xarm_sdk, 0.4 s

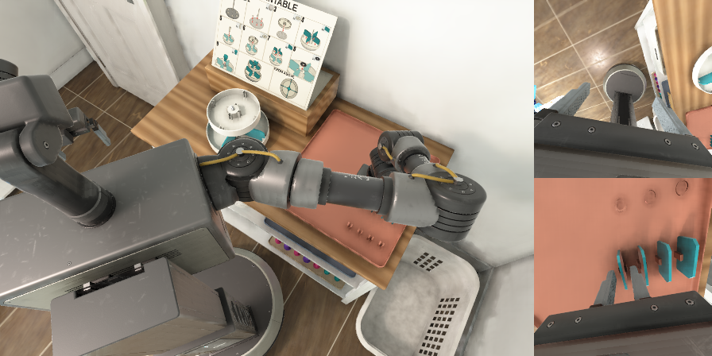R 52 -625 48, 0 0 -100, -82 -57 0, 26. L 371 110 312, 0 0 -100, 0 -100 0, 110. Base. Camera -242 -226 1003, 44 -11 -89, -35 -93 -6
right.set_servo_cartesian([52.1, -625.2, 47.7, 179.9, 0.0, -55.6])
right.set_gripper_position(199)
left.set_servo_cartesian([371.1, 109.5, 312.3, -180.0, 0.0, 0.1])
left.set_gripper_position(850)
base.move(0.0, 0.0, 0.0)

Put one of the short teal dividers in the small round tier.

right.set_servo_cartesian([52.1, -625.4, 42.5, 179.8, 0.0, -55.6])
left.set_servo_cartesian([371.1, 109.7, 312.0, -180.0, 0.0, 0.1])
